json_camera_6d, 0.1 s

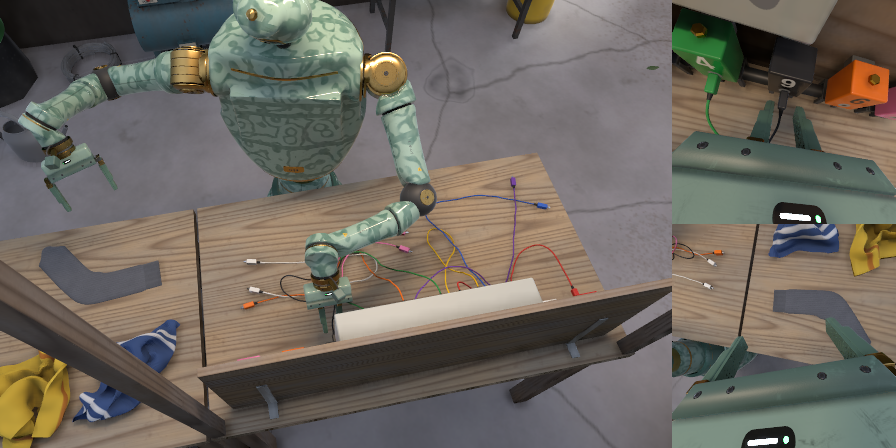R -624 -72 1262, 28 80 53, -85 47 -25, 110. L -8 255 1245, 12 91 39, -98 17 -10, 28. Base. Camera 1320, -1 -49 -87
{"right": {"position": [-0.624, -0.072, 1.262], "rotation": [0.450, 0.377, -0.809, -0.846, 0.468, -0.253], "gripper": 0.110}, "left": {"position": [-0.008, 0.255, 1.245], "rotation": [0.157, 0.368, -0.916, -0.980, 0.172, -0.098], "gripper": 0.028}, "base": [0.000, 0.000, 0.000]}

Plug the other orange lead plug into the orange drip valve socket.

{"right": {"position": [-0.624, -0.072, 1.262], "rotation": [0.451, 0.377, -0.809, -0.847, 0.468, -0.253], "gripper": 0.110}, "left": {"position": [-0.017, 0.216, 1.209], "rotation": [0.075, 0.380, -0.922, -0.995, 0.082, -0.047], "gripper": 0.028}, "base": [0.000, 0.000, 0.000]}
